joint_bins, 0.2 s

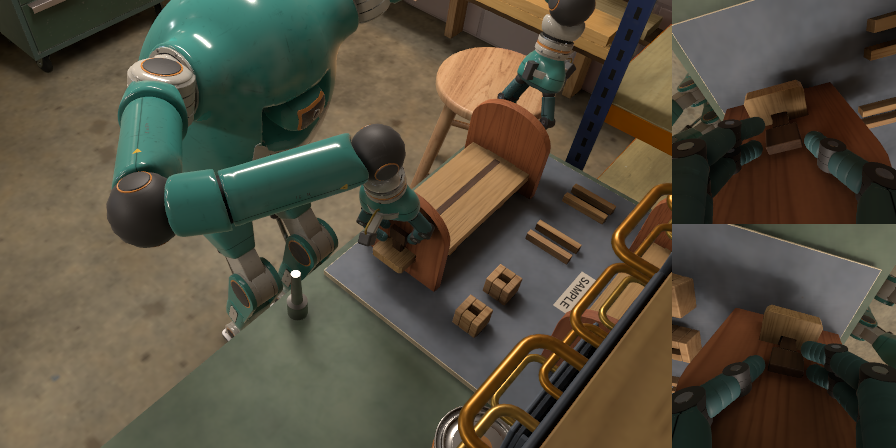R joints 117 67 -71 104 112 -80 -135, 491 -90 976, -1 30 -95, -94 -32 -10, 33, tips 0 -25 145, 12 22 146, -12 27 147. L joints 132 94 -98 109 -58 73 23, 479 256 976, 4 -33 -94, 96 -24 13, 34, tips 0 26 146, 12 -24 146, -12 -26 147. Torso joints 389. Base. Camera 881 -626 1767, -45 46 -76, 70 71 2

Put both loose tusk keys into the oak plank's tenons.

122 136 136 130 136 135 117 67 128 128 128 128 128 128 128 128 128 126 130 132 121 140 131 112 71 128 128 128 128 128 128 128 128 128 128 128 128 128
